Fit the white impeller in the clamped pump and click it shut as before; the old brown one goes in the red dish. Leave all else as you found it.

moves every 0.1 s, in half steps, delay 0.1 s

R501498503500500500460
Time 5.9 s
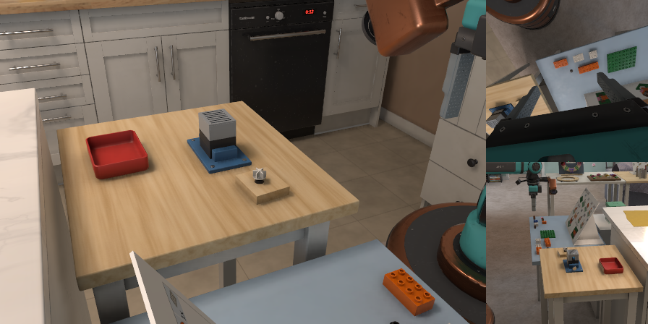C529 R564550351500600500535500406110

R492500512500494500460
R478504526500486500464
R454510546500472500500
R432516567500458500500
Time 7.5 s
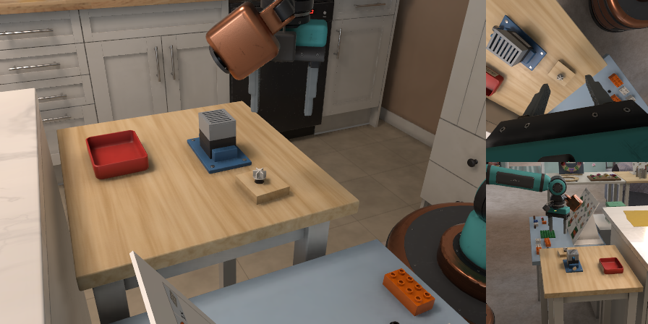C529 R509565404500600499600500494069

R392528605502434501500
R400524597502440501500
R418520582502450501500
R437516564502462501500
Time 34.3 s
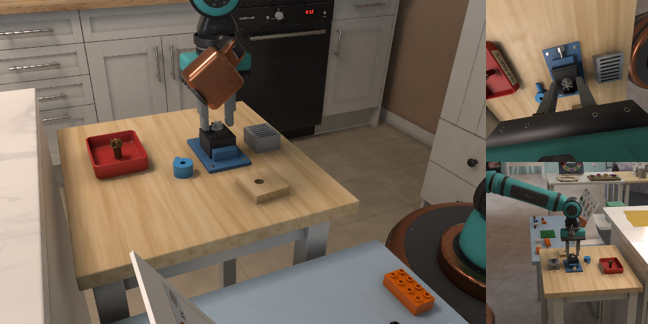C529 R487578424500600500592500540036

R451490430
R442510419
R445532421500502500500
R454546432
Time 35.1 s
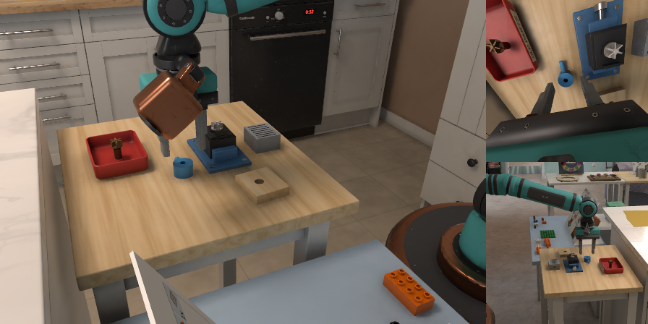C529 R474587407500600501592500539050

hold
hold
hold
R503514499
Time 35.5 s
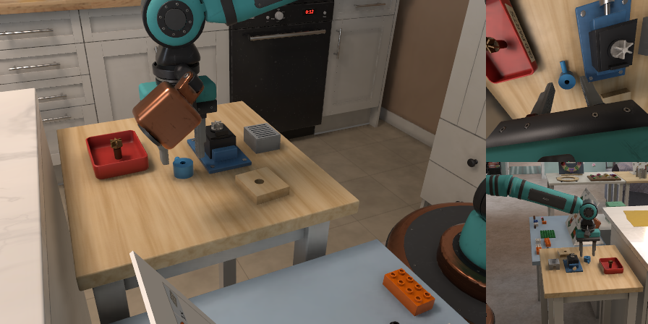C529 R474588407500600500592500539050

R503530499
R503538499
R500532500
R502518501
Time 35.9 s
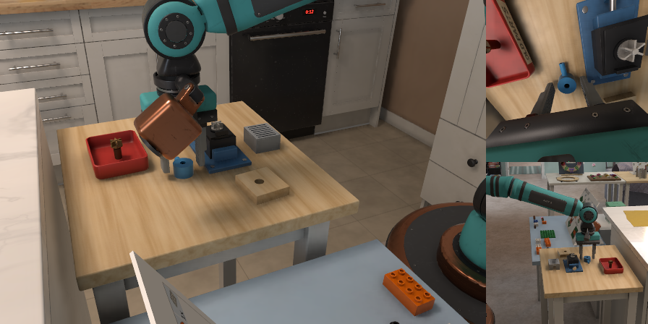C529 R474594407500600500592500539050

R502508501
hold
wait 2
R503496499498498499468
hold
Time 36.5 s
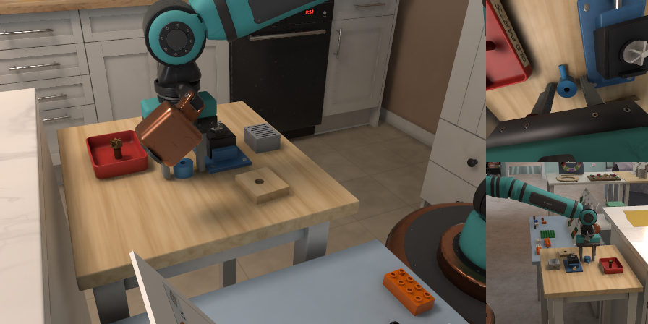C529 R474594407500600500592500539050

hold
R500498500
hold
hold
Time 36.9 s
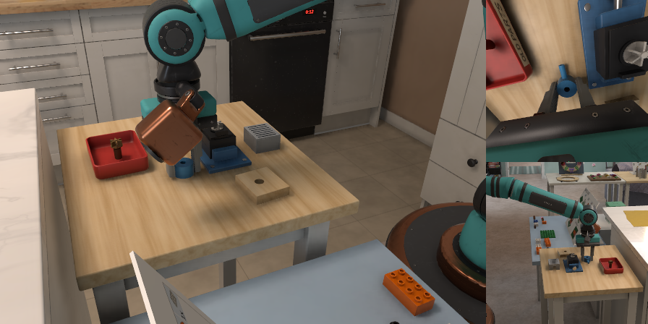C529 R474594407500600500592500540033

hold
R503498499
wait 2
R503488499
R503478499
R502462501
R503450502
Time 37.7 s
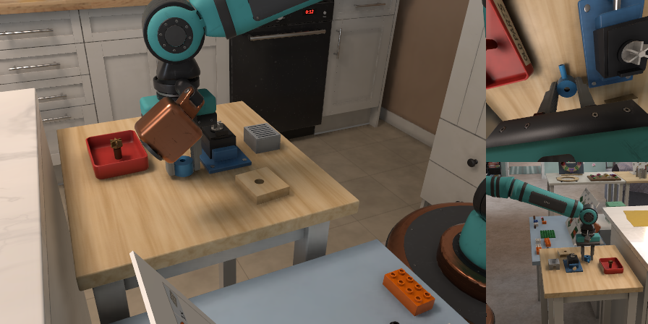C529 R474592407500600500592500540033

R508434510
R517422521
R536424544
R551436564
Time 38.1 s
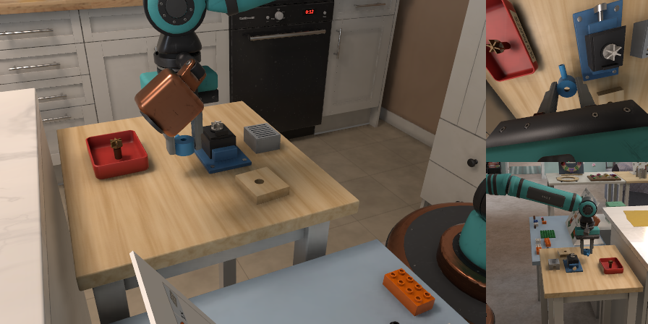C529 R476581409500600500592500540033

R559456577
R558476578
R548494564
R538506548
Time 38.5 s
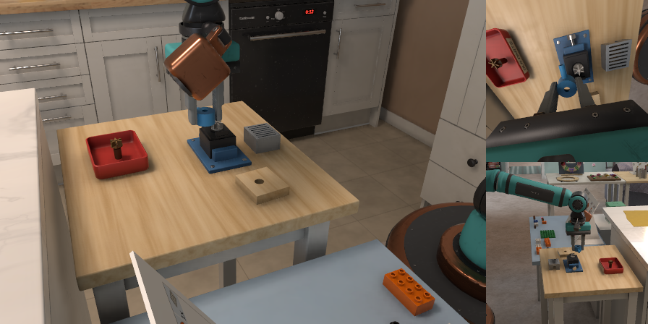C529 R485576422500600499592500540033

R522508527
R511504512
hold
hold
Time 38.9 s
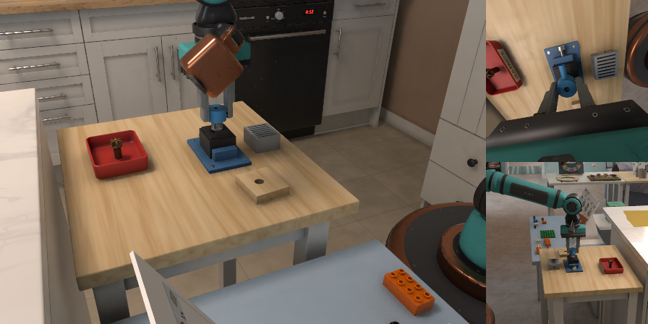C529 R487577425500600500592500540033

hold
R503506499502500497500
R501514498503500492500
R501520498506500487500
R498520499505500486500
R500516500504500491500
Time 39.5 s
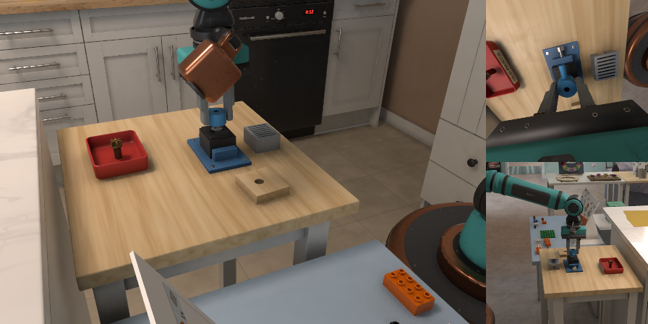C529 R487580425506600502592494540033

R500512500
R504506501
R509502501499500504500
R507502500496500509500
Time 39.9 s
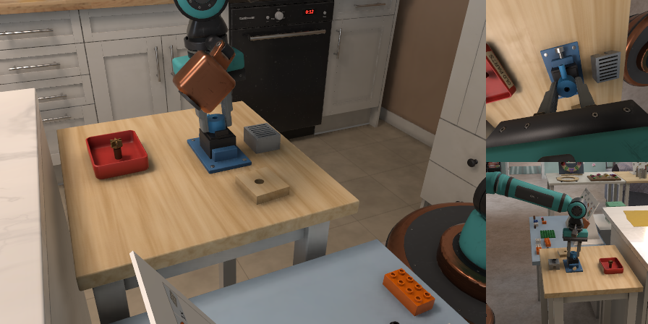C529 R487582425508600503591492540033

R504502501494500515500
R503502499494500513500
hold
hold
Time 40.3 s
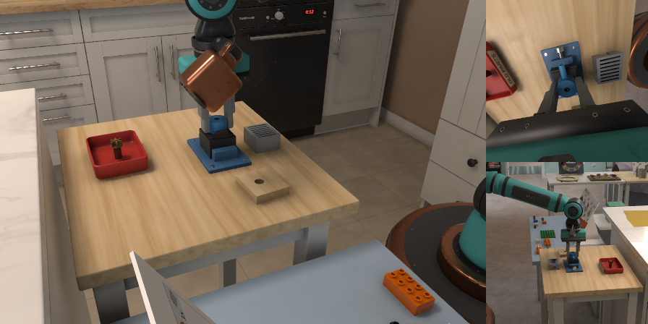C529 R488582425501600500592499540033

hold
R500500500500500500517
hold
hold
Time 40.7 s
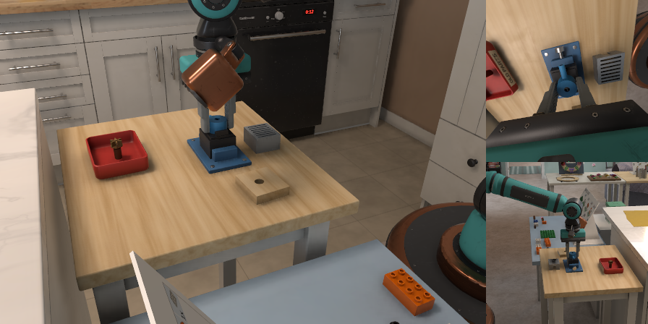C529 R487583425500600500592500540050

R503496499
hold
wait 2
R503490499
R503480499
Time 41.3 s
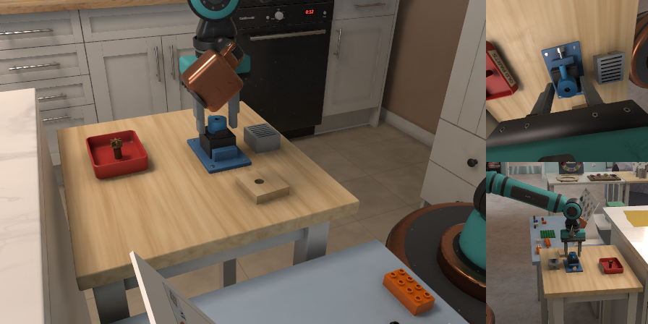C529 R487582425501600500592500540050

R503468499
R506460502
R525460510
R550464522500500500518
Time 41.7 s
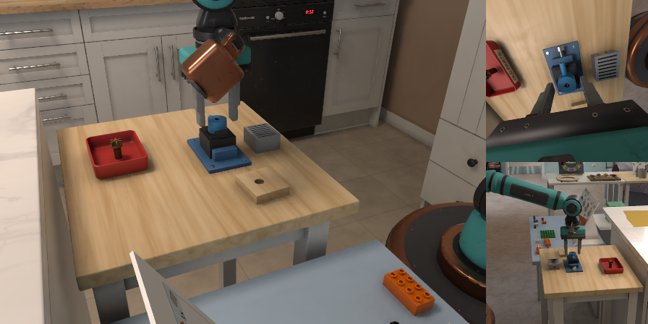C529 R488577425500600500592500540050

R577482533
R592500539
R591528538
R578546531
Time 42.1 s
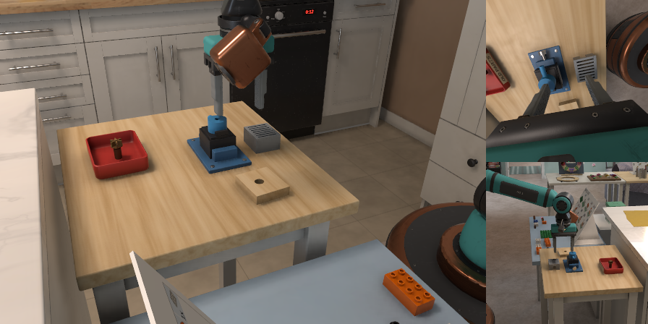C529 R501576431500600499592500540068

R553556522502500501500
R530552513
R515534506
hold
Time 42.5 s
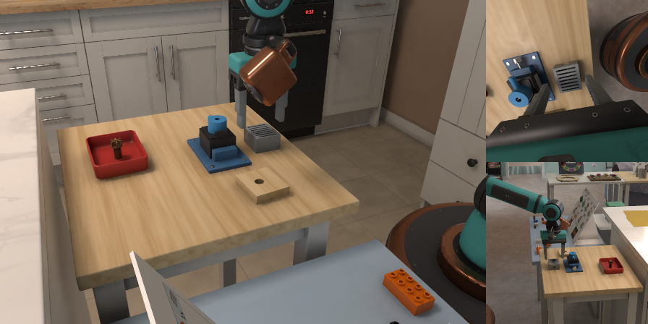C529 R508586434500600500592500540068

hold
hold
hold
R500518500
R500536500
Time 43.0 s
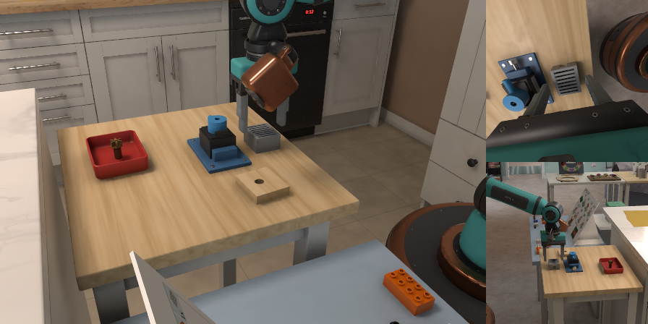C529 R508586434500600500592500540068

R501546498
R503538499
R503520499
hold
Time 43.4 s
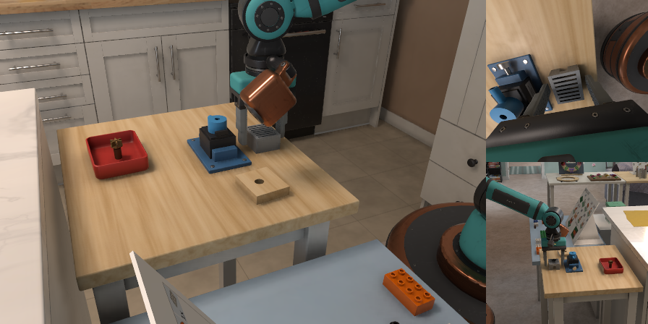C529 R508593434500600500592500540068

hold
hold
R503498499500500500466
hold
hold
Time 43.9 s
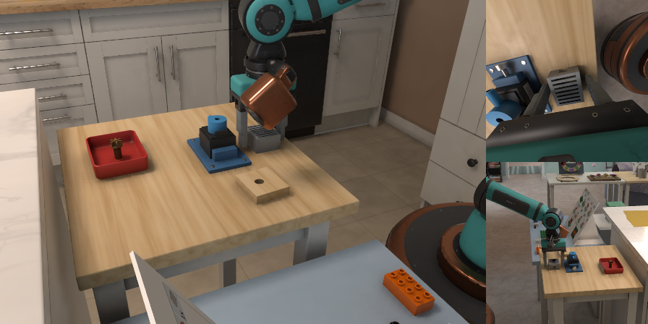C529 R508593434500600500592500540054

hold
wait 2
R500488500
R500474500
R502458501
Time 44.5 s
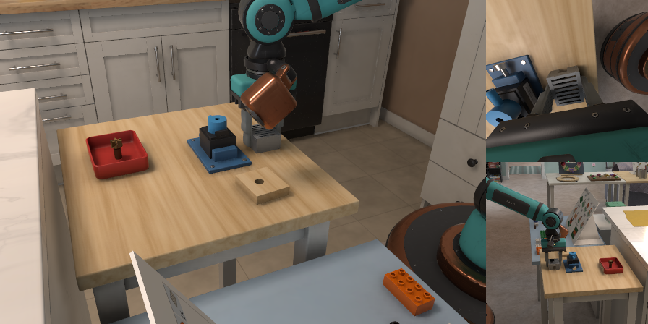C529 R508591434500600500592500540049

R501444498
R493430495
R478420490
R453424480
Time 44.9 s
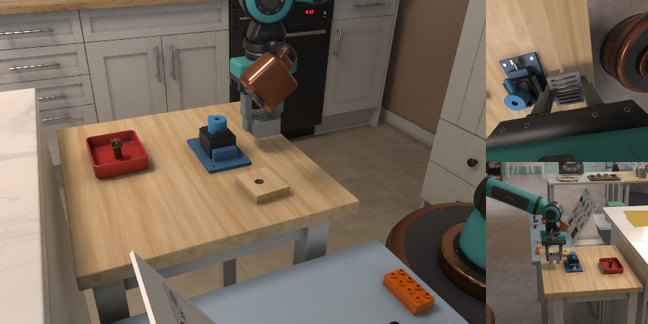C529 R507582433500600500592500540049

R429434469
R415456461
R415476461
R430494467
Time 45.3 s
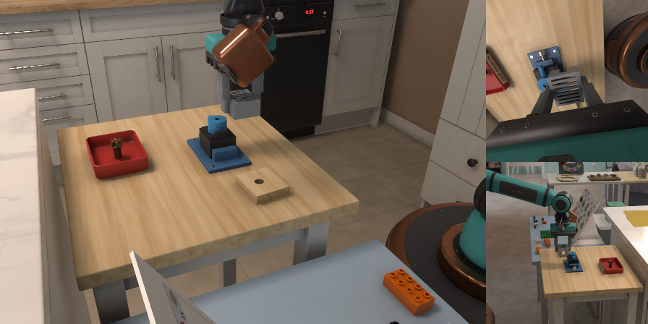C529 R494574428500600500592499540049

R449504475
R471506485
R487504494
hold
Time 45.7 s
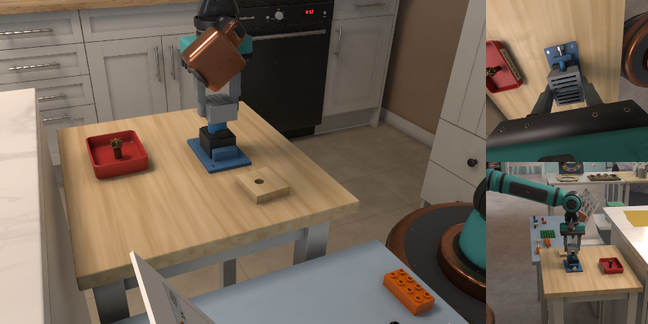C529 R488575425500600500592500540049

hold
hold
R503508499
R503520499
R500528500498500496500
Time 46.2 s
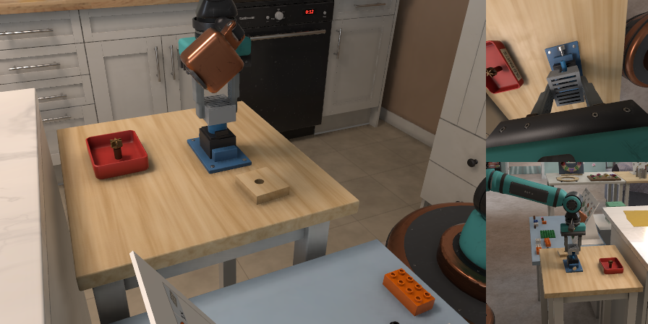C529 R488576425500600500592500540049

R499530502496500492500
R499524502497500491500
R502518501
R504510498
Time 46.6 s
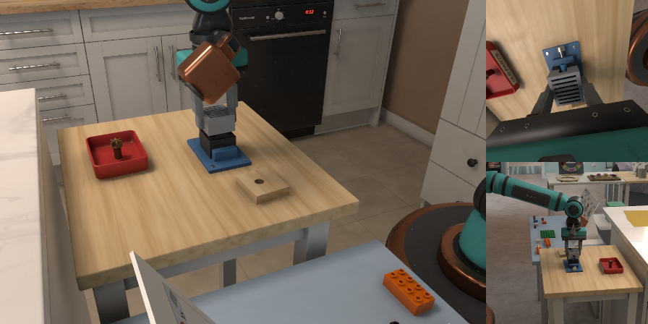C529 R487581425504600498592497540049

R507504497
R507502497501500506500
R506504499503500509500
R503506499
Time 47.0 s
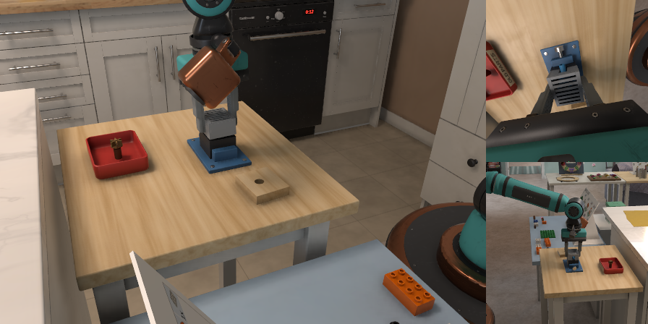C529 R488582425501600500592499540049

R502510501
R500516500
R500522500500500500500
R500524500
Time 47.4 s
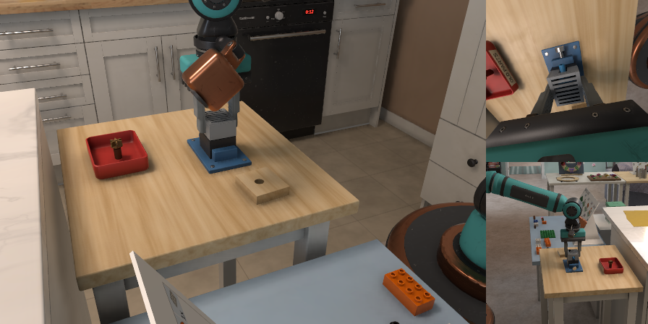C529 R488582425500600500592500540049

R502520501
R502508501
R502496501
R502492501
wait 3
R503492499500500500519
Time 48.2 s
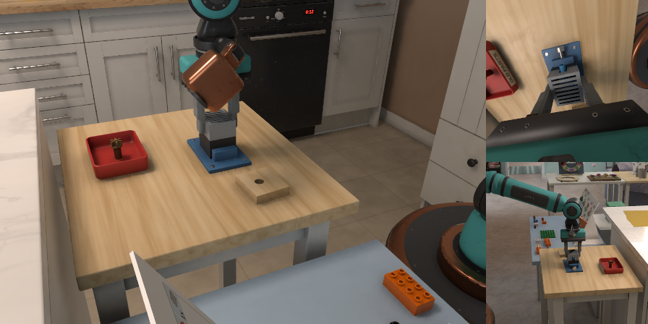C529 R487582425500600500592500540049

hold
R503494499
hold
hold
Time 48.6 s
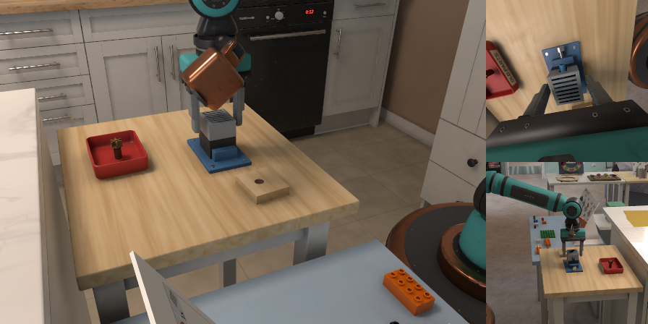C529 R487582425500600500592500540068

hold
R502476501
R502452501
R502420501
R503402499
